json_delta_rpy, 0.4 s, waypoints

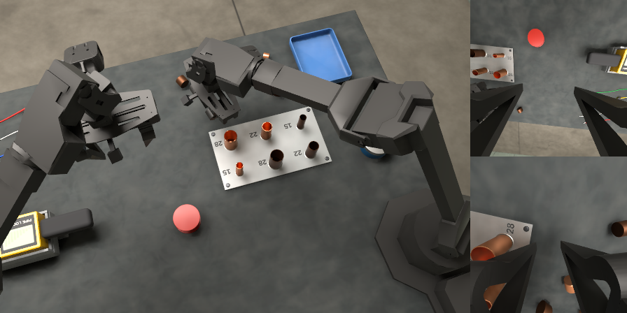R 461 -141 48, 1 1 -100, 97 23 1, 31. L 350 34 238, 1 -4 -100, 1 100 -4, 66. Camera 51 -53 859, 34 -11 -93, -32 -95 0

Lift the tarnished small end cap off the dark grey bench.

{"right": {"position": {"x": 45.1, "y": -20.1, "z": 4.2}, "rotation": {"roll": -0.4, "pitch": -0.1, "yaw": 0.2}, "grip": 0.59}}
